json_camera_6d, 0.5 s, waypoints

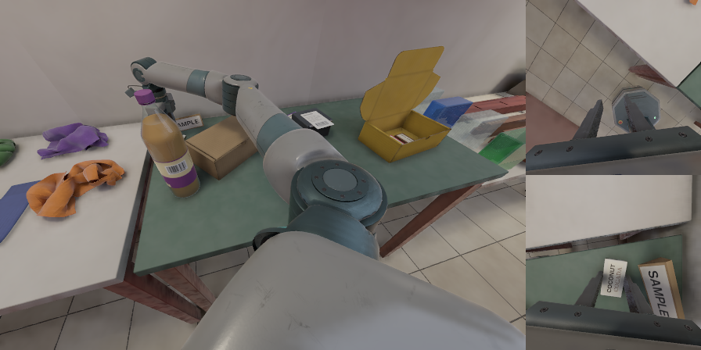R -380 -160 791, 0 70 72, 3 -72 70, 48. L -450 272 172, 0 70 72, 46 -63 62, 49. Base. Head -63 46. Camera 472, 0 -69 -72
{"right": {"position": [-0.380, -0.160, 0.791], "rotation": [-0.999, -0.024, 0.021, 0.032, -0.716, 0.698], "gripper": 0.048}, "left": {"position": [-0.450, 0.272, 0.172], "rotation": [-0.889, -0.331, 0.317, 0.458, -0.634, 0.623], "gripper": 0.049}, "base": [0.000, 0.000, 0.000], "head": [-1.099, 0.800]}

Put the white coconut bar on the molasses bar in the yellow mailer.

{"right": {"position": [-0.381, -0.172, 0.778], "rotation": [-0.999, -0.027, 0.023, 0.036, -0.720, 0.693], "gripper": 0.046}, "left": {"position": [-0.450, 0.272, 0.172], "rotation": [-0.889, -0.329, 0.318, 0.458, -0.634, 0.624], "gripper": 0.049}, "base": [0.000, 0.000, 0.000], "head": [-1.099, 0.800]}
